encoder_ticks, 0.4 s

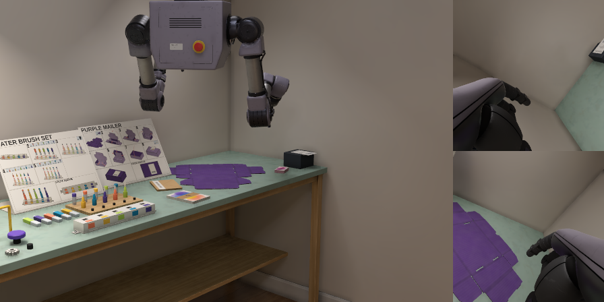R joints 5 6 113 29 -82 -28, 489 -217 269, 6 8 -100, 81 57 10, 71, tips 15 -12 123, 26 104 124, 5 44 74, -11 40 66, -27 37 60. L joints 24 2 132 18 -103 -28, 522 237 495, 37 11 -92, -78 58 -24, 71, tips 15 12 123, 26 -104 124, 5 -44 74, -11 -40 66, -27 -38 59. Torso joints 751. Base. Camera -2332 -617 693, 96 20 -19, 20 -98 0
2105,2111,3337,2379,1117,1729,71,15,-12,123,26,104,124,5,44,74,-11,40,66,-27,37,60,2321,2071,3549,2248,875,1724,71,15,12,123,26,-104,124,5,-44,74,-11,-40,66,-27,-38,59,751,0,0,2048

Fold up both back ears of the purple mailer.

2104,2112,3338,2381,1119,1729,71,15,-12,123,26,104,124,5,44,75,-11,40,66,-27,37,60,2322,2068,3548,2244,873,1721,71,15,12,123,26,-104,124,5,-44,75,-11,-40,67,-27,-38,59,751,47,-68,2163
